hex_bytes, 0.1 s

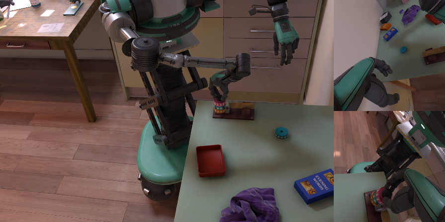R 111 909 1065, 2 100 1, -60 0 80, 18, tips 14 31 123, 24 64 124, 6 65 124, -10 42 56, -22 42 51. L 353 813 1157, 1 100 0, -19 0 98, 54, tips 15 -12 124, 24 -81 126, 6 -81 125, -10 -41 66, -21 -39 60. Base. Camera 993, -7 67 74, 99 10 0

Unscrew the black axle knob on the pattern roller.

7FD7F87FC7FE7FB570F5E800800800800800800800800800800800800800800800800800800800800800713800800800800800800800800800800800800800800800800800800
